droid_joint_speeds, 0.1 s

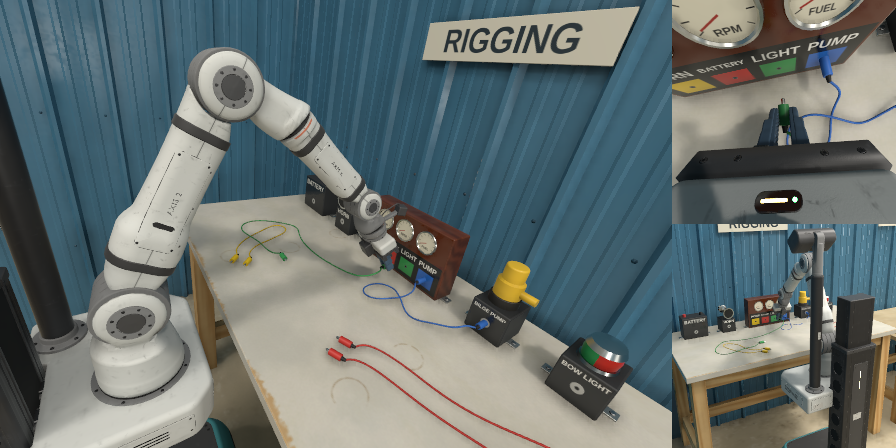R joints 3 19 113 -5 17 7, 644 -40 65, 52 -5 -85, -11 -99 0, 14. Torso joints 357. Base. Camera 81 -526 497, 55 72 -42, 82 -55 13

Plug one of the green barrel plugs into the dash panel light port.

[0.10, 0.23, -0.18, 0.89, -0.03, -1.26, 1.00, 0.000, 0.000, 0.000, 0.00]
